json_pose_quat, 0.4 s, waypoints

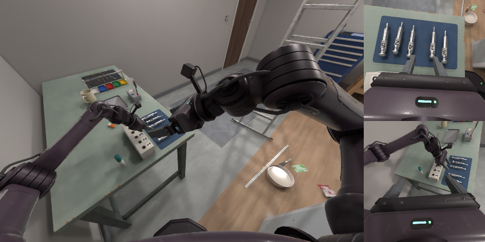R 396 23 369, 33 72 -61, 86 -49 -11, 110. L 644 152 85, 36 -48 -80, -80 -59 0, 46. Camera 137 -7 629, 70 -6 -71, -8 -100 0
{"right": {"position": [0.396, 0.023, 0.369], "rotation": [0.264, -0.788, -0.428, -0.355], "gripper": 0.110}, "left": {"position": [0.644, 0.152, 0.085], "rotation": [0.141, 0.846, -0.428, 0.285], "gripper": 0.046}}

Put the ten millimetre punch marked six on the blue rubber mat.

{"right": {"position": [0.396, 0.024, 0.369], "rotation": [0.263, -0.788, -0.428, -0.355]}, "left": {"position": [0.646, 0.303, 0.120], "rotation": [0.198, 0.801, -0.397, 0.402]}}
